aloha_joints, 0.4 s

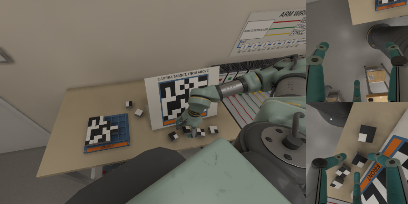R joints 79 79 -116 135 -142 78 -116, 271 -358 70, 0 0 -100, 92 -38 0, 61, tips 0 -38 146, 33 19 147, -33 19 146. L joints -8 127 15 117 -82 93 -87, 354 383 408, 0 0 -100, 0 -100 0, 142, tips 0 82 147, 71 -41 147, -71 -41 147. Torso joints 489. Base. Head -31 50. Camera 90 -40 670, 55 -33 -77, -52 -86 0
[-0.141, 2.224, 0.260, 2.034, -1.435, 1.623, -1.525, 1.00, 0.000, 0.082, 0.147, 0.071, -0.041, 0.147, -0.071, -0.041, 0.147, 1.372, 1.373, -2.028, 2.362, -2.483, 1.366, -2.026, 0.43, 0.000, -0.038, 0.146, 0.033, 0.019, 0.147, -0.033, 0.019, 0.146, 0.489, 0.000, 0.000, 0.000, -0.542, 0.874]

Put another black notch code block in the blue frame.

[-0.141, 2.224, 0.260, 2.035, -1.435, 1.623, -1.525, 1.00, 0.000, 0.082, 0.147, 0.071, -0.041, 0.147, -0.071, -0.041, 0.147, 1.366, 1.404, -2.032, 2.354, -2.481, 1.350, -2.054, 0.43, 0.000, -0.038, 0.146, 0.033, 0.019, 0.146, -0.033, 0.019, 0.146, 0.489, 0.000, 0.000, 0.000, -0.542, 0.874]
